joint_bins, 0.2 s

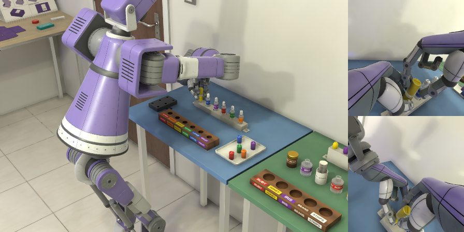R joints 98 16 -103 97 39 -65 80, 501 67 907, 0 0 -100, 96 29 0, 22, tips 15 29 124, 24 65 125, 6 66 125, -11 43 56. L joints 61 40 -63 72 130 -40 -19, 505 72 869, -32 -79 -53, -93 38 0, 14, tips 15 -32 124, 24 -61 125, 6 -61 125, -10 -42 57. Torso joints 478. Base. Camera -742 -1316 1868, 53 68 -51, 78 -63 -3

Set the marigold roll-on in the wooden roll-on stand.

128 128 128 128 128 128 128 55 128 128 128 128 128 128 128 127 128 128 128 128 128 128 128 128 128 128 128 1 128 128 128 128 128 128 128 128 128 128 128 128 128 128 128 128
